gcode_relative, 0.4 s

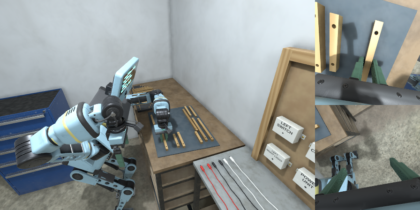R 272 -418 284, 0 0 -100, 0 -100 0, 110. L 445 -79 18, 0 0 -100, -99 -13 0, 21. Base. Camera 429 -890 759, -1 87 -50, 100 -4 -8

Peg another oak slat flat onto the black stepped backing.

T2 G91 G1 X-0.3 Y0.1 Z-0.3 A0.0 B0.0 C0.0 S0.0
